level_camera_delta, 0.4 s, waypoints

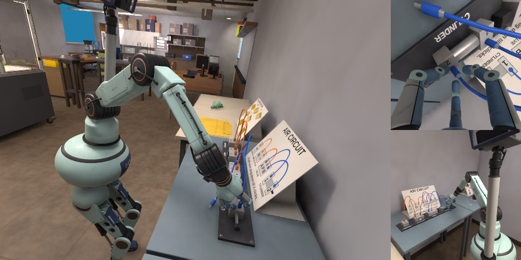R 206 495 507, 53 82 21, 76 -57 30, 30, tips 0 -23 146, 20 12 147, -20 12 146. Base. Camera 572, 4 41 91, 100 -10 0

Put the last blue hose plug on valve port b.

R454477498485499518501t500500500i501501500m499500500 B500500500
